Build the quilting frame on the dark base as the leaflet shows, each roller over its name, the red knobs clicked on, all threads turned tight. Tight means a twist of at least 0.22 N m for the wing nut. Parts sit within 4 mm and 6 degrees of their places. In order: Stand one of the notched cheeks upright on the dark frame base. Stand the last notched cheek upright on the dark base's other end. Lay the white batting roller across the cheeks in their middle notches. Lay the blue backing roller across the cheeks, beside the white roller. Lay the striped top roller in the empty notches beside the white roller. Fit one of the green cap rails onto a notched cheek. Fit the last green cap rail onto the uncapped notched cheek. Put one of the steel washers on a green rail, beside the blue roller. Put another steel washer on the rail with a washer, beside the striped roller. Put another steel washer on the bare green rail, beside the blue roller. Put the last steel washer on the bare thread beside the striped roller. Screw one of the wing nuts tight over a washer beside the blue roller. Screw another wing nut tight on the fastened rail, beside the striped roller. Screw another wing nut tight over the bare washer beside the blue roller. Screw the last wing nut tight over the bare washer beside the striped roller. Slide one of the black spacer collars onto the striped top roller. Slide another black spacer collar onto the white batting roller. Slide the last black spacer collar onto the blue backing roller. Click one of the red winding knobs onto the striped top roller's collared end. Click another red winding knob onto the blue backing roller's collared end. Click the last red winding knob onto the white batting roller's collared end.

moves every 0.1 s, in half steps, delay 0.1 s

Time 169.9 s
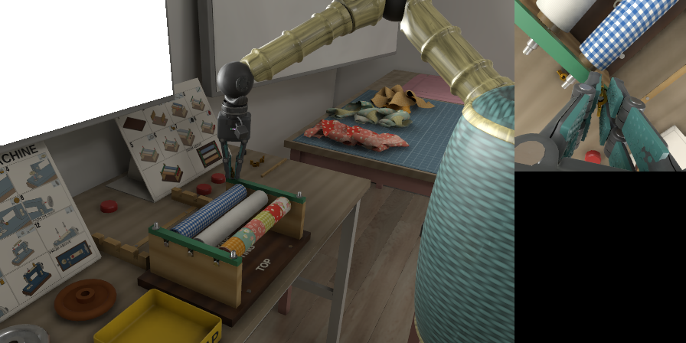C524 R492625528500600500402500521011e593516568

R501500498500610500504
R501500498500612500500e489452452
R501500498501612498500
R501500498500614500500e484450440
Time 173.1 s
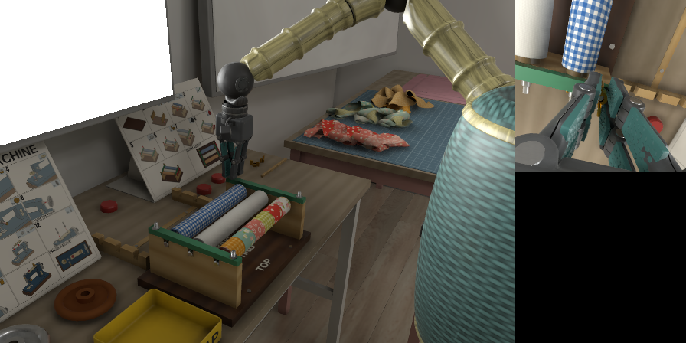C524 R492625528500600500427500569010e591510563

R501500498500614500500
R501500498500616500500e485450438
R501500498501618498500
R501500498499618497500
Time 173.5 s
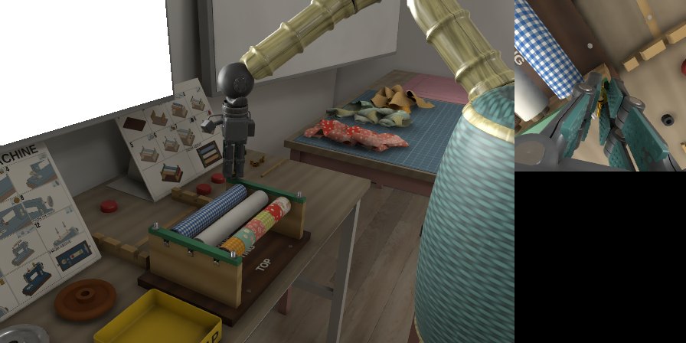C524 R492625528500600500506500600010e588499549

R501502498500616500500e477456424
R500502500500602500500
R500502500500558500500
R500502500501518498500
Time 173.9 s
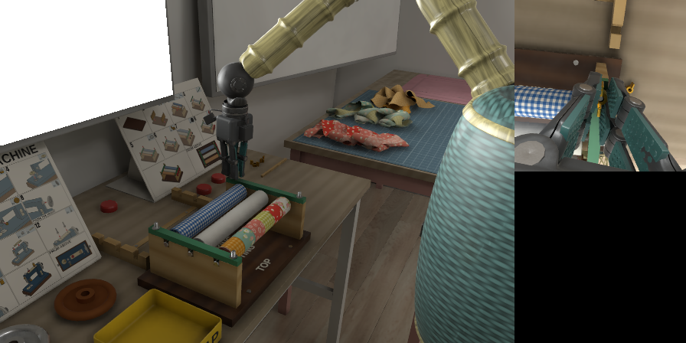C524 R492625528500600500575500566010e585491536

hold
hold
R500500500500500500500
hold
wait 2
